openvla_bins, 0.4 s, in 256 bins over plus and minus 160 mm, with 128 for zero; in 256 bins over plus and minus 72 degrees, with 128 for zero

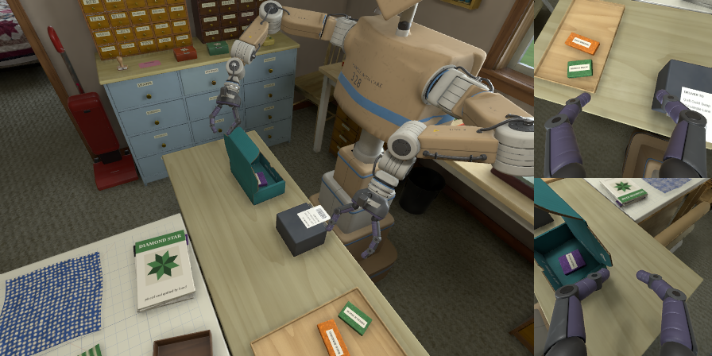R -166 -176 1089, -21 98 -4, -96 -20 19, 39, tips 0 -28 146, 0 28 147. L 214 164 782, -45 86 26, -69 -51 52, 98, tips 0 58 146, 0 -57 147. Base. Camera 781, 0 -71 -70

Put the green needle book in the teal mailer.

128 128 128 128 128 128 78 128 128 128 128 128 128 139 180 80 128 125 125 199 128 128 128 128 128 128 128 128 128
